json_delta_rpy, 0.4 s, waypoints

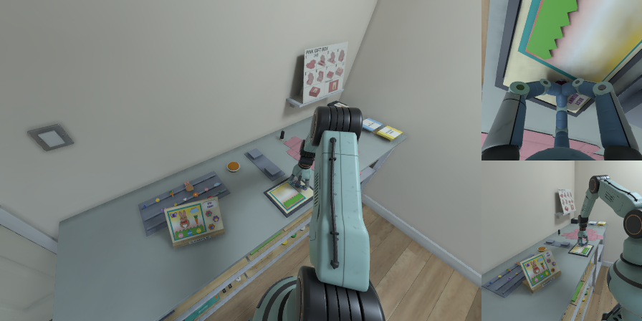R 372 -429 18, -1 0 -100, 100 -1 -1, 0, tips 0 -8 133, 7 3 133, -6 3 134. Base. Camera 38 164 769, 60 -41 -68, -56 -83 0

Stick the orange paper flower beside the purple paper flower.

{"arm": {"position": {"x": 7.0, "y": 10.0, "z": 18.5}, "rotation": {"roll": 0.4, "pitch": -0.3, "yaw": 1.0}, "grip": 0.22, "thumb": {"thumb_x": 0.0, "thumb_y": -16.7, "thumb_z": -0.3}, "index": {"index_x": 15.6, "index_y": 8.4, "index_z": -0.6}, "middle": {"middle_x": -16.1, "middle_y": 9.5, "middle_z": -0.8}}, "base": {"forward": 0.0, "left": -0.1, "turn_left": 0.0}}
